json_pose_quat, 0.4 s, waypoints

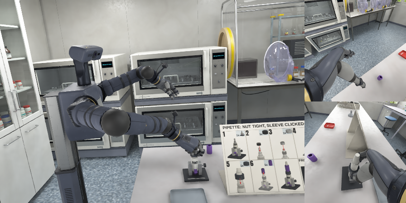R 568 -245 1031, 23 40 -89, 86 -52 -1, 33, tips 15 23 124, 24 70 126, 6 71 125, -10 43 56, -22 41 51. L 544 70 1244, 50 -23 -84, -42 -91 0, 96, tips 15 12 123, 21 -106 124, 4 -106 125, -13 -107 122, -28 -104 102. Base. Camera 326 -1211 1554, 6 97 -25, 99 -9 -8
{"right": {"position": [0.568, -0.245, 1.031], "rotation": [0.120, -0.846, -0.477, -0.206], "gripper": 0.033, "thumb": [0.015, 0.023, 0.124], "index": [0.024, 0.070, 0.126], "middle": [0.006, 0.071, 0.125], "ring": [-0.010, 0.043, 0.056], "little": [-0.022, 0.041, 0.051]}, "left": {"position": [0.544, 0.070, 1.244], "rotation": [0.059, 0.936, -0.206, 0.277], "gripper": 0.096, "thumb": [0.015, 0.012, 0.123], "index": [0.021, -0.106, 0.124], "middle": [0.004, -0.106, 0.125], "ring": [-0.013, -0.107, 0.122], "little": [-0.028, -0.104, 0.102]}, "base": [0.000, 0.000, 0.000]}

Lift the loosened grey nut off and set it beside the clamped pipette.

{"right": {"position": [0.570, -0.245, 1.032], "rotation": [0.159, -0.732, -0.637, -0.181], "gripper": 0.018, "thumb": [0.015, 0.034, 0.122], "index": [0.023, 0.062, 0.124], "middle": [0.006, 0.064, 0.123], "ring": [-0.011, 0.042, 0.056], "little": [-0.021, 0.041, 0.051]}, "left": {"position": [0.544, 0.071, 1.244]}}
